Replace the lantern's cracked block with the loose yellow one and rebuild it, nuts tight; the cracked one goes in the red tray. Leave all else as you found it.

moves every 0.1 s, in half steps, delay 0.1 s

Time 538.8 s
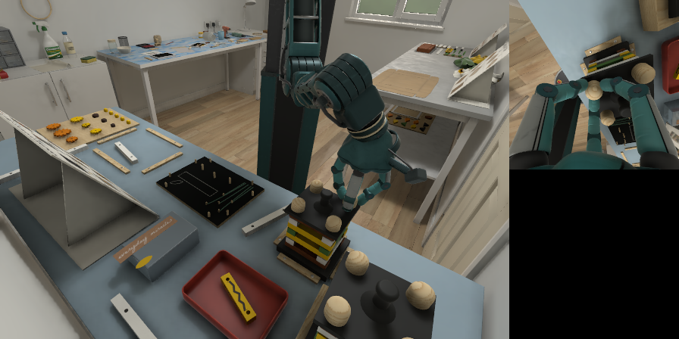C536 R552588348500600501400500500022t500481651i516509651m483510651e531547412

R502502501500580500500
R502502501500550500500
R503502499500518500500
hold
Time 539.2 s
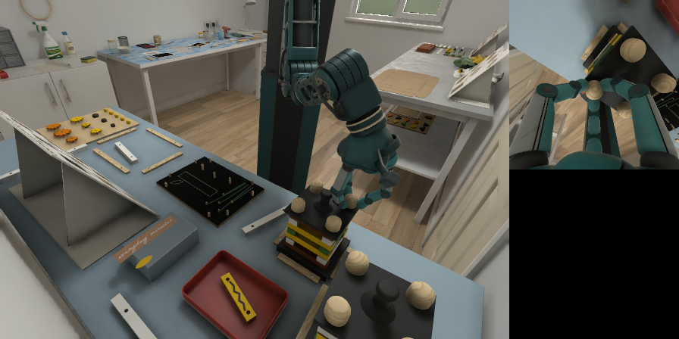C536 R552588348500600500414500550022t500481651i517510652m483510651e532551419

hold
Rt500504499i495496498m505496498
Rt500499500i499500500m501500500
R500502500i501500500m499500500
Rt500498500i501501500m499501500
Rt500498500i502501500m498501500
Rt500497500i502501500m498501500
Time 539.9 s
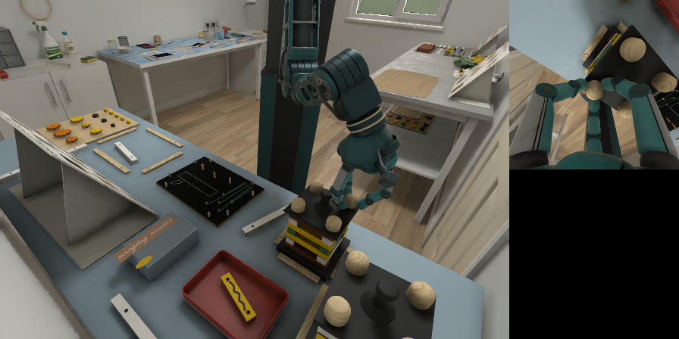C536 R552588348500600500414500551025t500479652i518511652m482510652e532551420

Ri502501500m498501500
Rt500498500i502501500m498501500
Rt500498500i502501500m498501500
Ri502501500m498501500
hold
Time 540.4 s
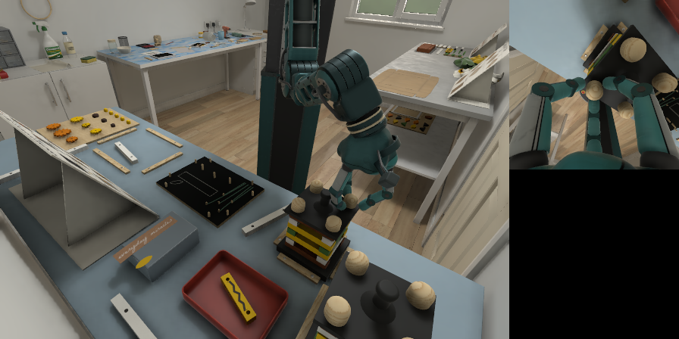C536 R552588348500600500414500551033t500475652i521512652m479512652e532551420

Rt500499500
R500492500
R500478500
R502476501499488502500t500499500
R502484501500466506500t500500501
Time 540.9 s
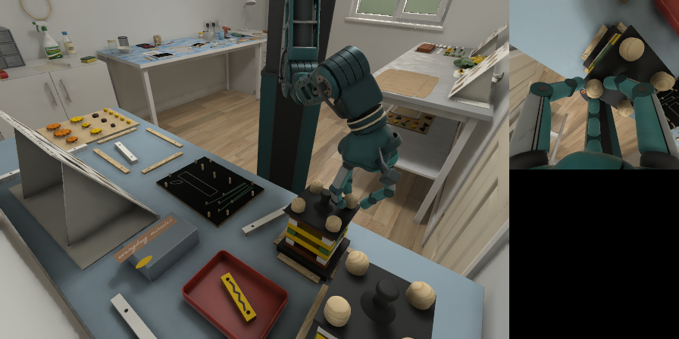C536 R552586348500600500414500551035t500474652i522513652m478513652e532551419

R504492501500448511500
R503496499502438511500
R504498499504436512500
R503498499505438510500
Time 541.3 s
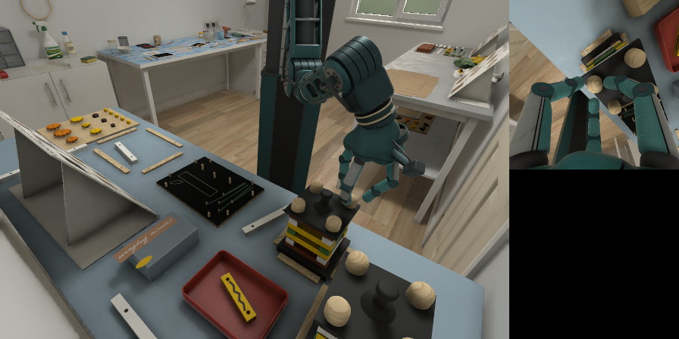C536 R553584349494600499402494518035t500474653i522513652m478513652e533548414

R502498501505454508500
R502498501
R500500500500496500500
hold
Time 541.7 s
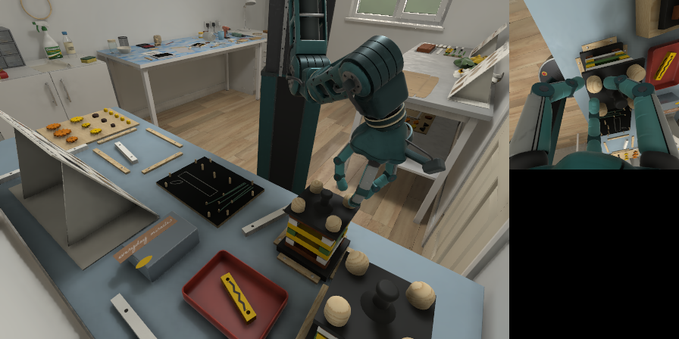C536 R553583348488599499402488485035t500474653i522513652m478513652e535545409

hold
Rt500510500i492495500m508495500
hold
hold
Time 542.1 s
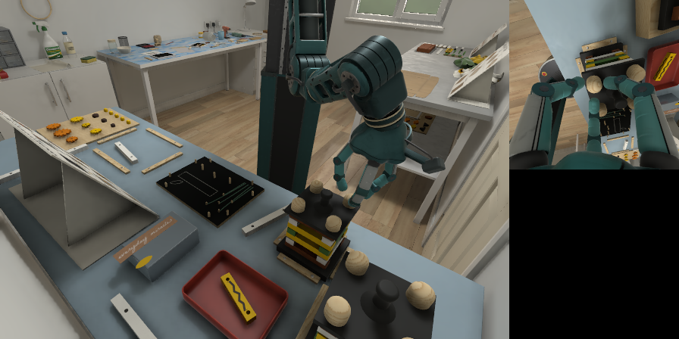C536 R553583348488599498402488485032t500476653i521512652m479512652e535545409

hold
hold
hold
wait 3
R498508499
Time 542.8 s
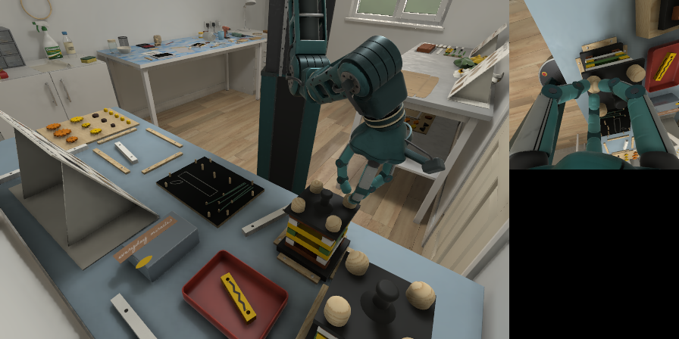C536 R553583348488599498402488485016t500484653i514508652m486508652e535545409

R496516499500508500500
R498514499496546501500m500500501
R498510499489588500500m501499501
R498508499487608500500i499499501m503498501
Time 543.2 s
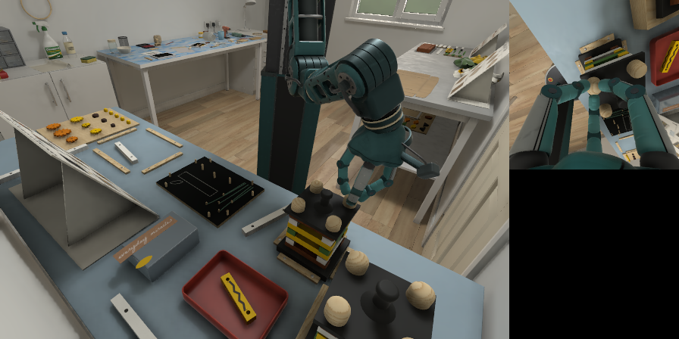C536 R553585348488599499401488508017t500484653i514508652m485509653e535546411

R498508499487612500500m505497500
R498508499485612499500i497499500m506497499
R500508500485604499500t500502499i497498499m506496497
R501500498490566498500i496498498m507496496
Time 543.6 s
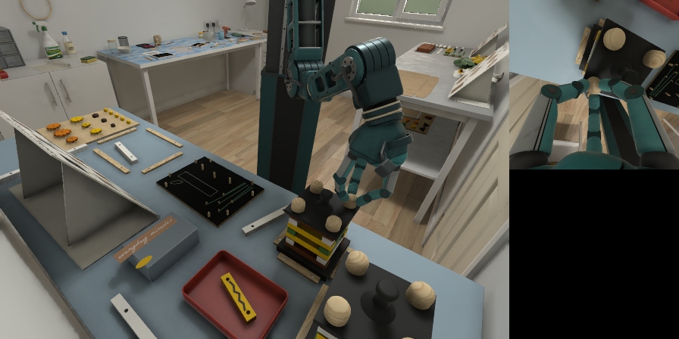C536 R553584348488599500432492573017t500483653i515508654m486508654e536551421

R501492496497516501500
R501492496504458501500t500501499i499499498m499500499
R501496498510414502500m497502500
R498498499512394502500t500499500m494503501
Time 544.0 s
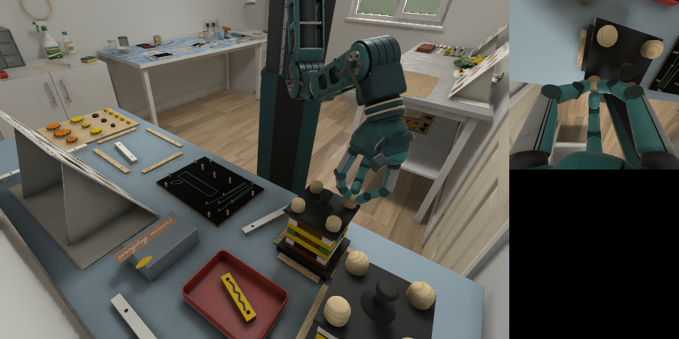C536 R553583348488599499436493577012t500485652i512507652m488507651e536552422

R499498497513388500500i501501501m497502501
R500498500515388501500t500500501m500500501
R500500500513398500500m502499500
R501510498509436499500
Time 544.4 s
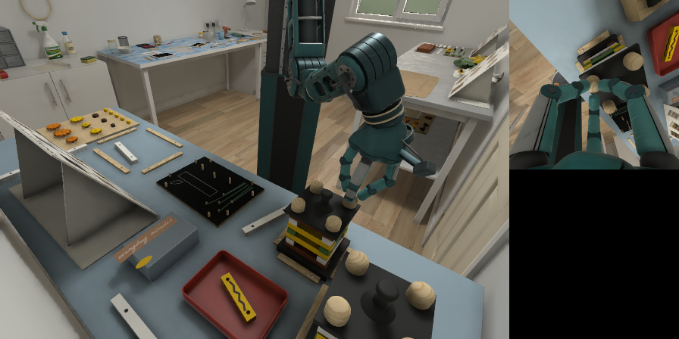C536 R553583348487599498401487505017t500484652i514508653m484509653e535547413

R498518499504484499500
R497514501496544499500
R497510501490590498500m503498500
R498508499487610500500t500500499m504497499
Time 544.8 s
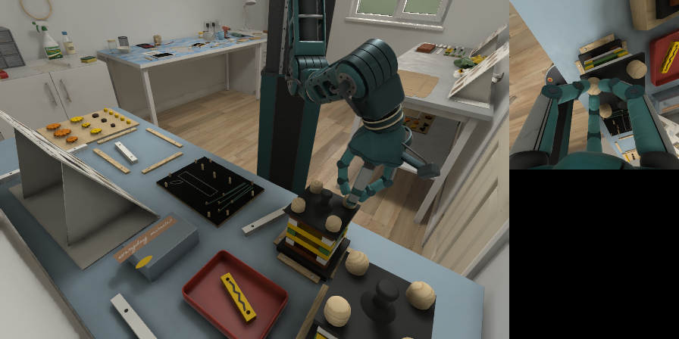C536 R553585348488599499401488508017t500484653i514508653m485509653e535546411

R498508499487612500500i499499499m506497499
R498508499485612499500i498499499m506496498
R501506498485606499500t500502499i497498498m507496498
R501498498489568500500
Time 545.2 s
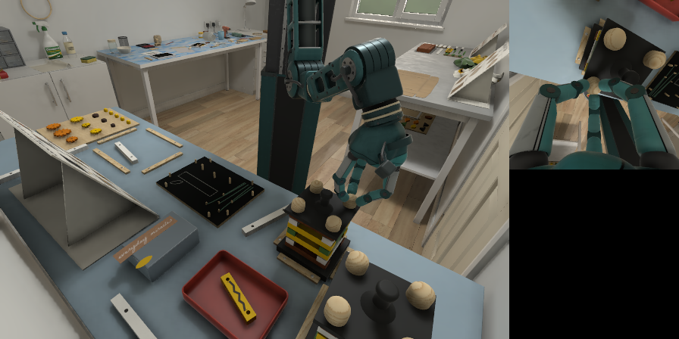C536 R553585349488599500439493579017t500483652i515508653m486508653e536551421

R501490496496518501500
R501490496504460501500t500502500i499500500m499501499
R499496496510414502500m496502499
R499500497513394500500t500499501m493504500
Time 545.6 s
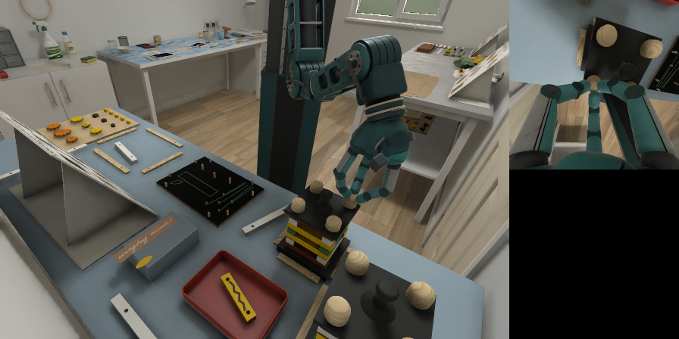C536 R553583348487599500436492577012t500485652i513507652m489507652e536552422

R500498500513390500500m497502501
R500498500513390500500m500500501
R501500498513396498500
R501510498509436499500m502499500
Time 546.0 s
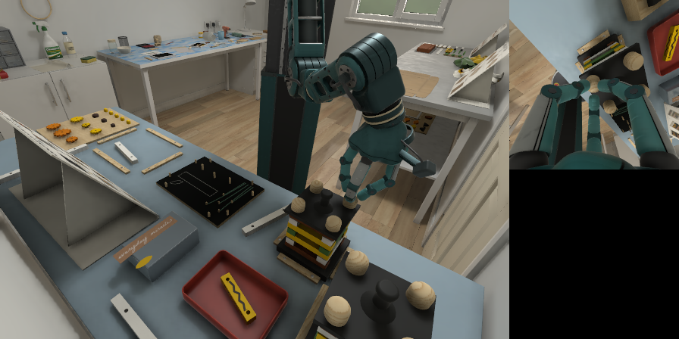C536 R553583348487599498401487505016t500484652i513508652m484509653e535547413

R499518497503486499500
R496514499496542501500m501499500
R497508501489588500500i501500501m503498500
R497508501485610499500t500502500m505497499
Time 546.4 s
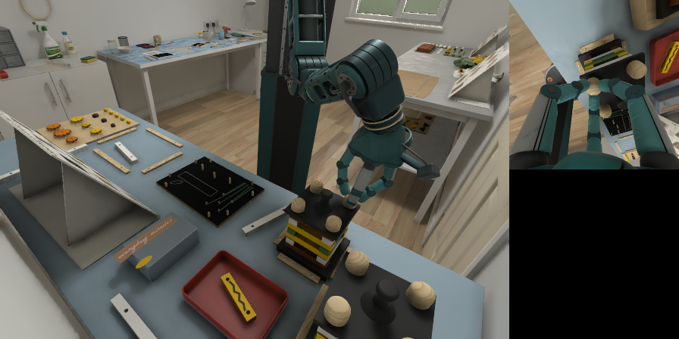C536 R553585348488599499401488499018t500483653i514508652m484509653e535546410

R498508499486614497500t500503499m507496498
R500508500485614499500t500505499i498499500m508495498
R501506498485606499500t500506498i497498499m509495497
R501498498490566498500t500508497i496497497
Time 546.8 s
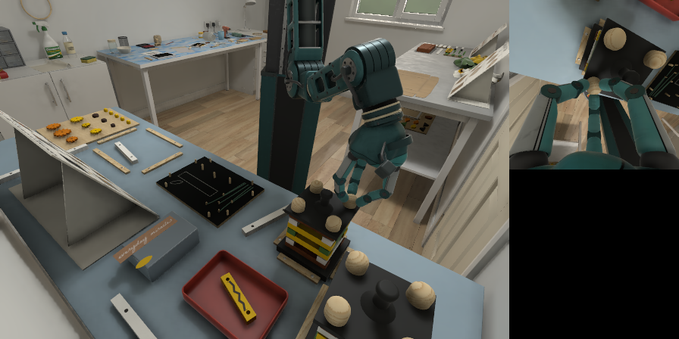C536 R553585348488599500439493579018t500483653i515509654m486508653e536551421

R501490498496518501500
R501492496504460501500t500500499i498499498m499501499
R499496497510414502500t500496501m496502499
R497498497512394502500t500493502i502501502m492504500
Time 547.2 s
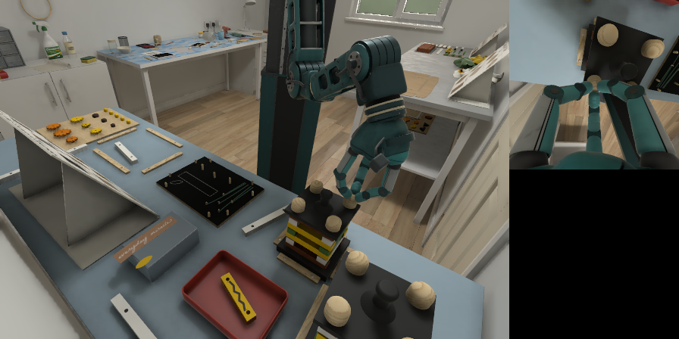C536 R553583348488599500436492576010t500487651i512507651m489506652e536552422

R499498497513390500500t500497501i501501501m496502501
R501498498513390500500t500500501m500500501
R501498498513398500500t500501500
R501500498509436499500t500501500
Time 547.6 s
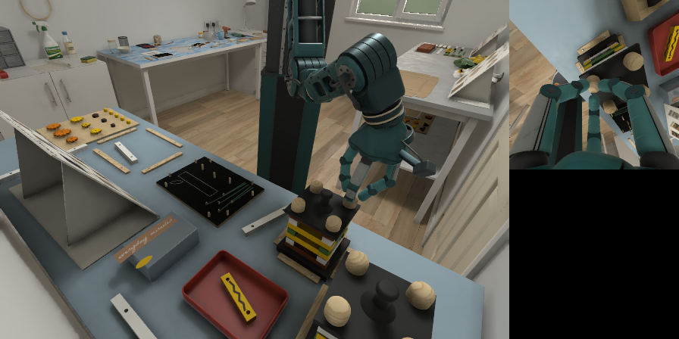C536 R553583348487599498401487505018t500483653i514508652m484509653e535547413

R501500498503476499500
hold
hold
Rm501500500
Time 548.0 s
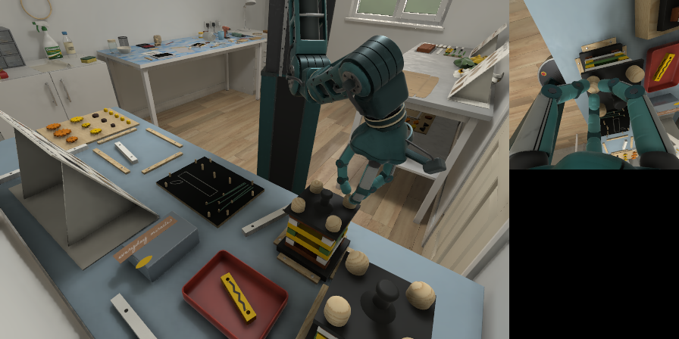C536 R553583348488599498402488485016t500484653i514508652m485508653e535545408

R500500500
R498506499
R497516501
R497516501498526499500
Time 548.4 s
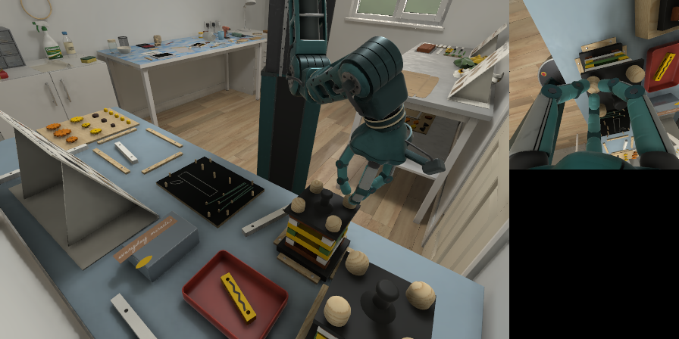C536 R553584348488599498402488485016t500484653i514508652m486508653e535545409

R497510501492570499500t500501499
R497510501487600500500m503499499
R498508499487610500500t500503499m504498499
R500508500487612500500t500504499i499499500m505497498
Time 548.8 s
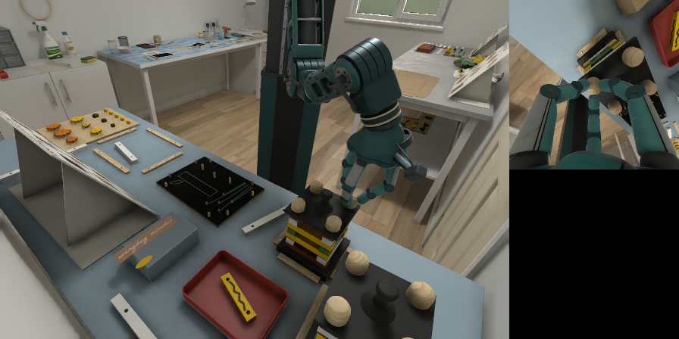C536 R553585348488599499408489538017t500483652i514508653m485509653e535549415

R500508500485612499500t500505499i498499500m506497498
R500502500487588500500t500505499i497498500m506496498
R500492500494544500500
R503490499500486500500
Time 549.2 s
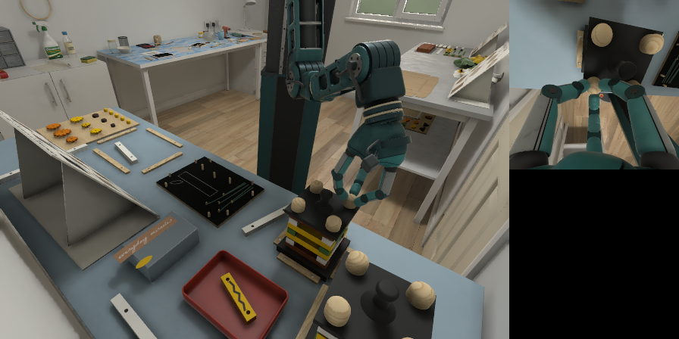C536 R553584348488599499454495589016t500484653i514508653m486508653e537552423

R501494498508432501500t500499499i499500498m499501500
R498498499512400502500t500496500i501501498m496503501
R498500499513390500500t500496501i502501499m492505502
R501500498513390500500t500499501i501501501m496502501
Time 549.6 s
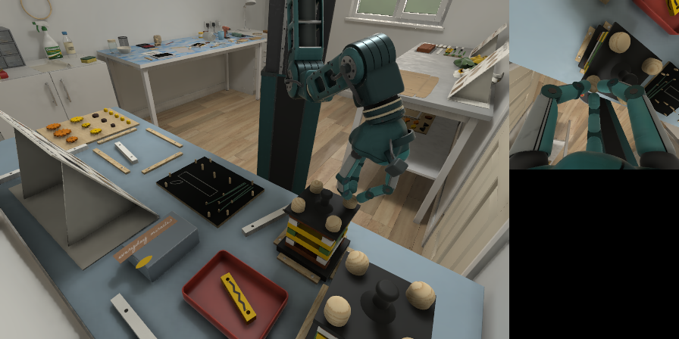C536 R553583348487599499416490553014t500484652i513507651m486508652e535551419

R501500498515390501500m501500500
R500504500511414500500
R498514499505458498500
R496516499500514500500
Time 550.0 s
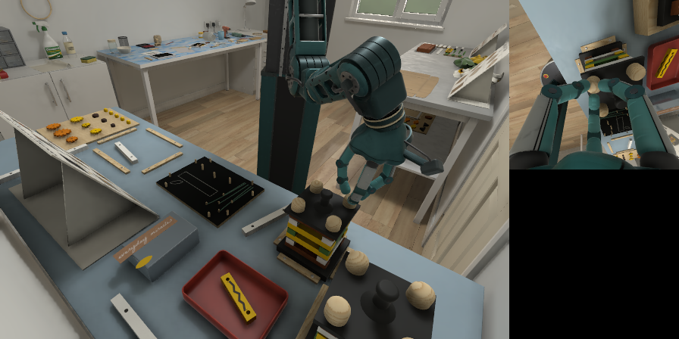C536 R553584348488599498402488487016t500484653i514508653m485509653e535546410

R497510501494570500500m502499500
R497508501487602500500m504498499
R498508499487612500500t500501499i499499499m505497498
R498508499487614500500t500502499i498499499m506496498
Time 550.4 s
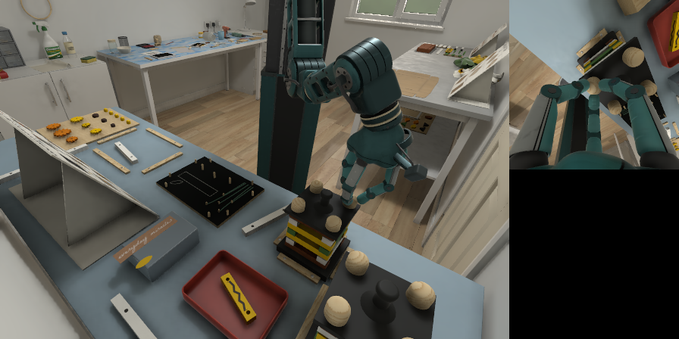C536 R553585348488599499408489538018t500483653i515509653m485509653e535549415

R498508499485614499500t500504498i497498498m507496497
R500502500487588500500t500505499i496498498m507496497
R501492498492544499500
R501490498500488500500
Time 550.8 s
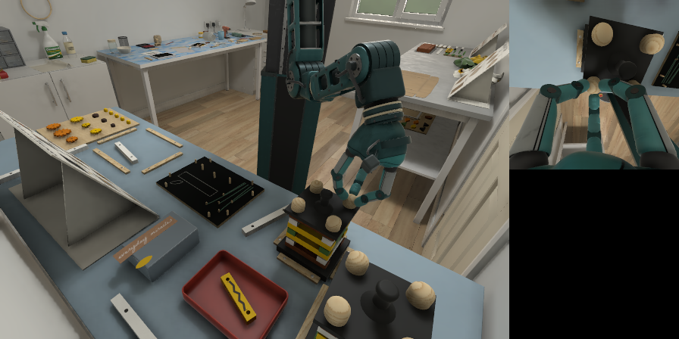C536 R553585349488599500451494587016t500483653i514508652m486508652e537552423

R501494498508434503500t500499500i500500501m498501501
R499498497512402502500t500497501m495503502
R498498499513390500500t500496501m492505503
R501498498513388498500t500499500m496502501
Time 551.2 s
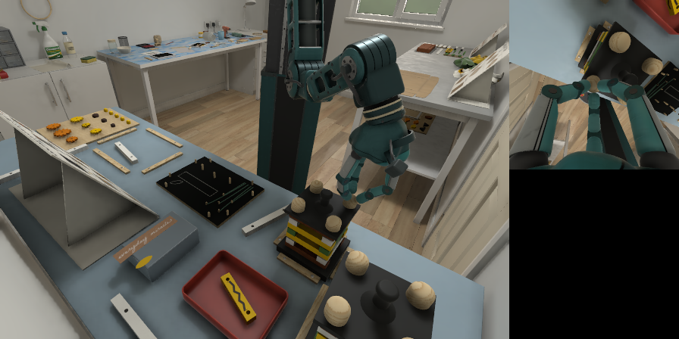C536 R553583348487599499422490562013t500485652i513507652m487507652e536551419

R501500498513390500500m501500500
R501504498511414500500
R499514497506458500500
R496516499500516500500m502499499
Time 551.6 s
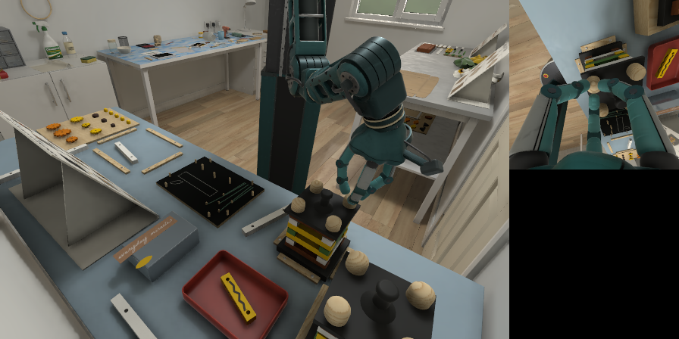C536 R553584348488599498402488486016t500484652i513508653m485509653e535546410

R497510501492570499500
R497508501487602500500t500501500i500500499m504497498
R497508501487612500500t500503500m506497497
R500508500485614499500t500504500i499499498m507496497
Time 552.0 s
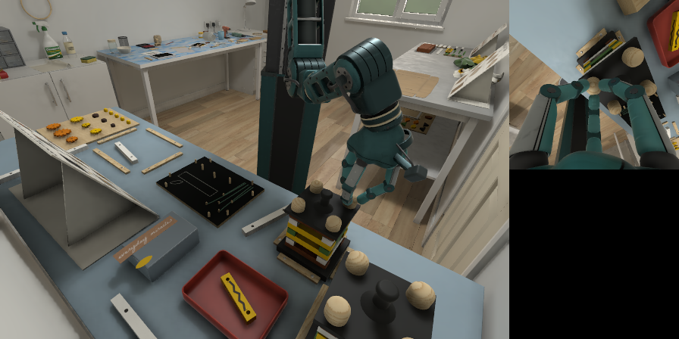C536 R553585348487599499405488528018t500483653i515508653m485509653e535548415

R500508500485614499500t500505500i498499498m507496497
R500502500488588498500t500505499i497498498m508496498
R500494500492544499500
R501490498499488502500
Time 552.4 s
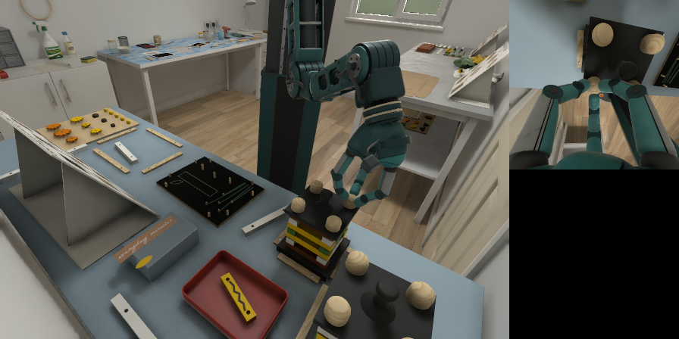C536 R553584349489599499454495589015t500484654i514508651m487508652e537552423

R501494498508434503500t500500498i500500502m498501500
R498498499512402502500t500497498m495503500
R496500499513390500500t500496499m492505501
R499498497513388498500t500498501m496502501
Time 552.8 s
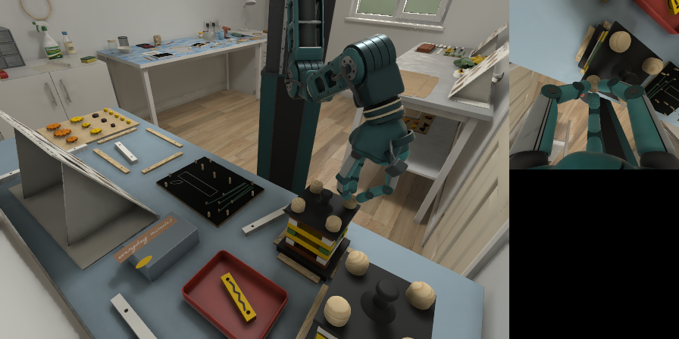C536 R553583349487599499416490554015t500485651i513508653m486508652e536551420

R501498498515390501500t500500501m500500501
R503498499511414500500m503498500
R501498498505458498500
hold
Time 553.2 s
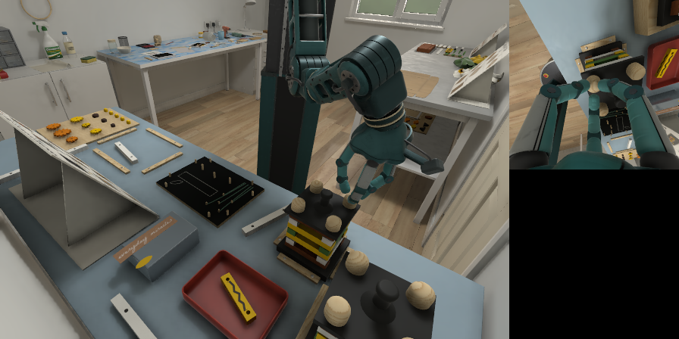C536 R553583348488599498402488486016t500484652i513508653m485509653e535546409

hold
R500500500
R500506500
R498516499
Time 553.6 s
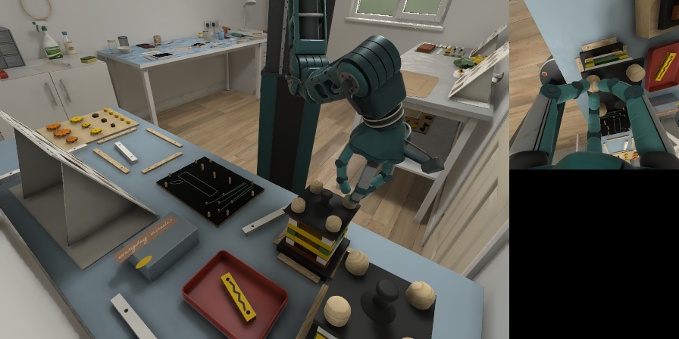C536 R553583348489599498402488485015t500484652i513508653m486508653e535545409

R498516499497526501500
R498510499493570502500i500500499
R497510501487600500500t500501501m502499499
R497508501485610499500t500502501i500500498m503498499
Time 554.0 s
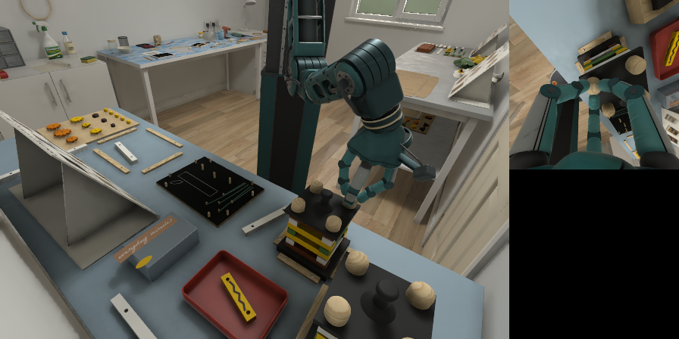C536 R553585348487599499403488519017t500483652i514508653m485509653e534547412

R500508500485612499500m504498499
R500510500485612499500t500503500i499499498m505497499
R500504500490586498500t500503500m506497499
R500494500494542500500
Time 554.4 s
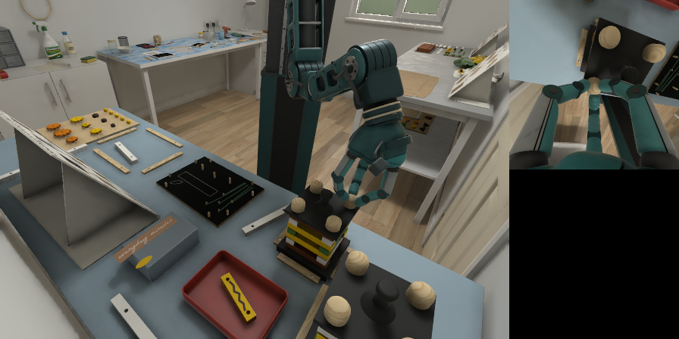C536 R553585348488599499446495584016t500484653i514508651m486508653e536552422

R501492498501488503500
R501494498508434503500t500500497i500500502m499500499
R498498499513400500500t500498496m497502498
R498500499513390500500t500497498m495503499
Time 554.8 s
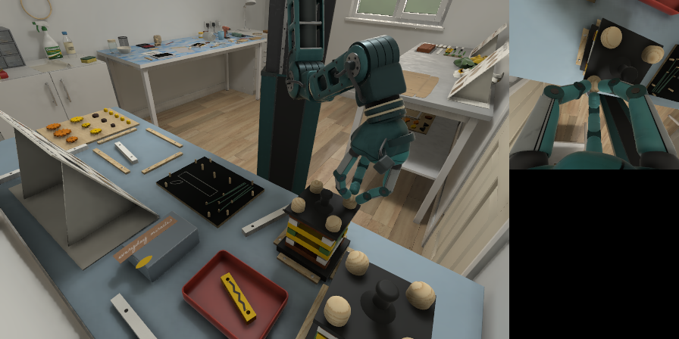C536 R553583348487599499429492570013t500486652i514508652m488507652e536551422

R499498497513388500500t500499501m497502500
R501498498515388501500m500500501
R501504498513414500500
R498514499507458498500
